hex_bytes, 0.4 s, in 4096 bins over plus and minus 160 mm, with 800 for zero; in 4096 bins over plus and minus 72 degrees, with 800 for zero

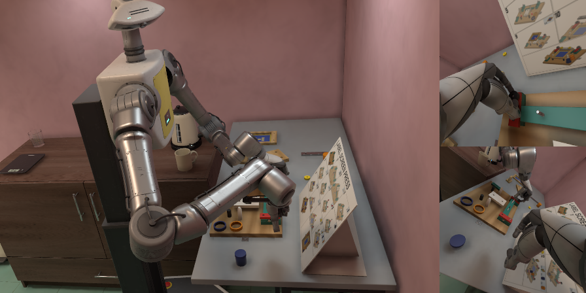R 93 771 958, 0 100 0, 16 0 99, 17, tips 16 27 122, 17 75 123, 7 47 80, -11 43 71. L 138 862 1326, 0 100 1, -94 0 -35, 8, tips 17 -34 122, 18 -69 124, 7 -47 79, -11 -44 70. Base. Camera 922, -5 45 89, 99 11 0

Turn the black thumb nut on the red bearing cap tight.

800800800800800800D598008008008008008008008008008008008008017FE8048028069F2FFF8027C57EB80682F7E88007FF7D68007FF7DD800800800
